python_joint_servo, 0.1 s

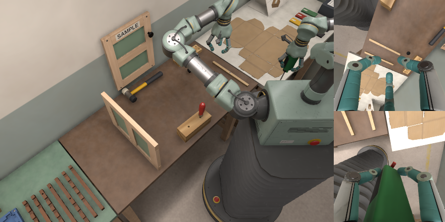R joints 114 31 -106 121 -101 92 -35, 399 -107 255, -1 0 -100, 5 -100 0, 42, tips 0 -28 145, 26 15 145, -26 15 146. L joints 114 51 -91 109 -115 127 117, 436 259 350, 0 0 -100, -20 98 0, 44, tips 0 30 147, 26 -15 147, -26 -15 147. Torso joints 396. Base. Camera -494 481 1233, 54 3 -84, 1 -100 -3
right.servo_j([1.986, 0.535, -1.842, 2.107, -1.766, 1.613, -0.607])
right.gripper.move(0.042)
right.move_thumb(0.000, -0.028, 0.145)
right.move_index(0.026, 0.015, 0.145)
right.move_middle(-0.026, 0.015, 0.146)
left.servo_j([1.989, 0.883, -1.583, 1.908, -2.001, 2.213, 2.049])
left.gripper.move(0.044)
left.move_thumb(0.000, 0.030, 0.147)
left.move_index(0.026, -0.015, 0.147)
left.move_middle(-0.026, -0.015, 0.147)
torso.move(0.396)
base.move(0.000, 0.000, 0.000)

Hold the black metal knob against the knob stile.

right.servo_j([1.987, 0.534, -1.841, 2.106, -1.764, 1.615, -0.608])
right.gripper.move(0.028)
right.move_thumb(0.000, -0.009, 0.137)
right.move_index(-0.002, 0.003, 0.131)
right.move_middle(0.003, 0.001, 0.131)
left.servo_j([1.961, 0.896, -1.611, 1.897, -2.009, 2.163, 1.917])
left.move_thumb(0.000, 0.030, 0.146)
